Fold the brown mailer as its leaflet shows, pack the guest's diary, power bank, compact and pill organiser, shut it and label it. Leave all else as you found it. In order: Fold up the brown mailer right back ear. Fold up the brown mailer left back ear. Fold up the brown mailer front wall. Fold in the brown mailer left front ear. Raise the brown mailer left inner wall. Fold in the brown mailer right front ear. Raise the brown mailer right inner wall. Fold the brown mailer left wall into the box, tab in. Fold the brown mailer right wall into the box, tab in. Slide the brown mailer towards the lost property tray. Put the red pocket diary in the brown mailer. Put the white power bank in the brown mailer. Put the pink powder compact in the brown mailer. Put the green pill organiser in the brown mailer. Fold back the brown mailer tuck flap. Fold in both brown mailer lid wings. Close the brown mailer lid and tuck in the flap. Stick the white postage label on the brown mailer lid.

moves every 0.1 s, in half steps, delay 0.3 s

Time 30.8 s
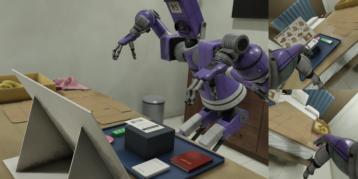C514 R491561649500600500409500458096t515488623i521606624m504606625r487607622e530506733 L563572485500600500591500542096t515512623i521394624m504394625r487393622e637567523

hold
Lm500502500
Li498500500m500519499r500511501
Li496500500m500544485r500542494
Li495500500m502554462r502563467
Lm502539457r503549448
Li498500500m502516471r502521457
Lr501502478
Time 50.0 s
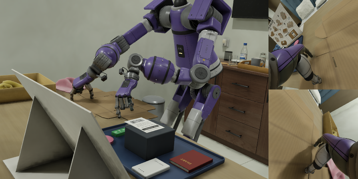C514 R440604587497591541403507478055t515499625i515595625m506544574r490540566e482544646 L496604539518598496553493584055t515500624i515405625m506457575r490460566e576567560

R488454499495488498500t500511487 L489452523502512504500
R492476506490476498500t501511484 L489476556502526508500
R493494512486470498500t501509488 L489496576502534510500
R493500512484466499500t500504501i501490501m500500499 L491504584503536512500
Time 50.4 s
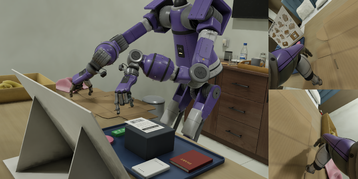C514 R439599586497591540403507476048t515507622i515595626m506544574r490540566e481543646 L495598540518598496554494584061t515505624i515400625m506457575r490460566e575566559

R493504512484466499500t499497503i500499500m500500501 L491506584503536512500
R493504512485466496500t500501497i500497499m500500501 L492506581503536512500e523508507
R493504514485466496500t501501494i500494490 L492506581503538512500
R493502512483466497500i500490486 L492508581503538512500
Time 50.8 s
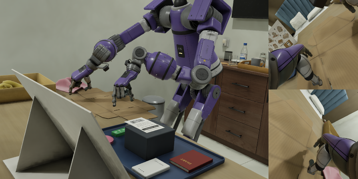C514 R437597588489595530411504455035t516517611i515590626m506544574r490540566e476544658 L493597555509599495573497568062t515505624i515400625m506457575r490460566e578568561

R493504512483466497500t500501499i501490484m500500499e488494563 L491508584503538512500
R491504513484466499500t500506499i500493498 L489506580503536512500
R491504513484466499500t501515497i501486501m500500497r500500498 L491506570502532510500
R491504513485466496500t500499500i500499497m500500501r500500501 L495506555502524508500
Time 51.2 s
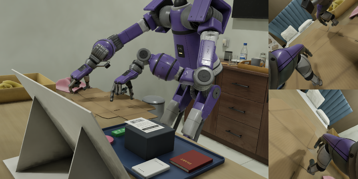C514 R436598590486598516425500434030t516517606i515581614m506544575r490540566e473544672 L490598572499600495588503547062t515505624i515400625m506457575r490460566e582570563

R491502513485466496500i500504494m500500501r500500501 L496504535503514505500
R491504513483466497500i500505496r500500501 L498502514502506504500
R491506513483468497500
R490504511485468496500
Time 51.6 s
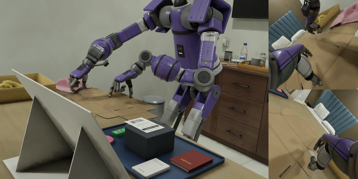C514 R434598592485599502443493418020t516523606i516573610m506544574r490540566e471543683 L488599586492600497596509527062t515505624i515400625m506457575r490460566e584571565

R490504511485466496500
R491504513483464497500
R489504514484466499500
R488502512484468499500
